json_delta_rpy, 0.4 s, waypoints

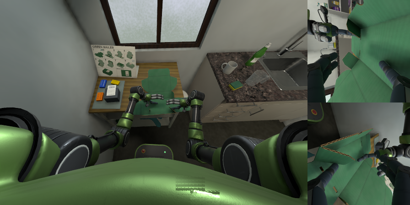R 484 -124 83, 3 87 -50, 2 50 87, 98, tips 0 -58 145, 12 57 147, -12 57 147. L 538 -25 68, 6 -92 -40, -1 40 -92, 98, tips 0 58 145, 12 -57 147, -12 -57 147. Base. Camera 95 2 864, 47 2 -88, 4 -100 0

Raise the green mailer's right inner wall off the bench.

{"right": {"position": {"x": 12.5, "y": -50.6, "z": 1.6}, "rotation": {"roll": 0.0, "pitch": 0.0, "yaw": -0.1}, "grip": 0.79, "thumb": {"thumb_x": 0.0, "thumb_y": -0.8, "thumb_z": 0.2}, "index": {"index_x": 0.0, "index_y": 0.3, "index_z": 0.0}, "middle": {"middle_x": 0.0, "middle_y": 0.3, "middle_z": 0.0}}, "left": {"position": {"x": -4.4, "y": 1.4, "z": -10.4}, "rotation": {"roll": 0.5, "pitch": 0.8, "yaw": 0.1}, "grip": 1.00, "thumb": {"thumb_x": 0.0, "thumb_y": 30.9, "thumb_z": -10.9}, "index": {"index_x": 0.0, "index_y": -0.4, "index_z": -0.1}, "middle": {"middle_x": 0.0, "middle_y": -0.4, "middle_z": 0.0}}, "base": {"forward": -0.1, "left": 0.0, "turn_left": 0.0}}
